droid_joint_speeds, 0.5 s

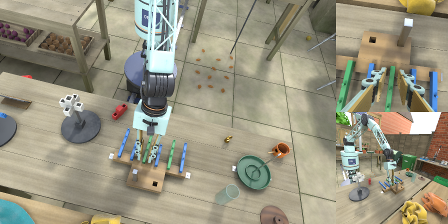R joints -13 60 76 -11 25 23, 1066 212 854, 34 0 -94, -1 -100 0, 30. Torso joints 159. Base. Camera 1386 271 1679, -56 -1 -83, -20 97 12

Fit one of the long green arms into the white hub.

[0.00, 0.00, 0.00, 0.00, 0.01, 0.00, 1.00, 0.000, 0.000, 0.000, 0.000]
